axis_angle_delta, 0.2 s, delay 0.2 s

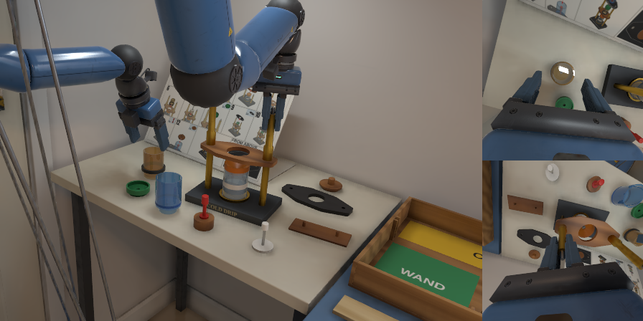R 527 -125 217, 0 0 -100, -53 85 0, 15. L 470 181 104, 38 6 -92, 16 -99 0, 78. Base. Camera -289 -592 540, 76 50 -40, 58 -81 8

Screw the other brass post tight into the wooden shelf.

right position: -0.1 0.1 0.0; rotation: 0.00 0.00 -1.00 49.1; gripper: 0.0
left position: 0.0 0.0 0.0
base: 0.0 0.0 0.0
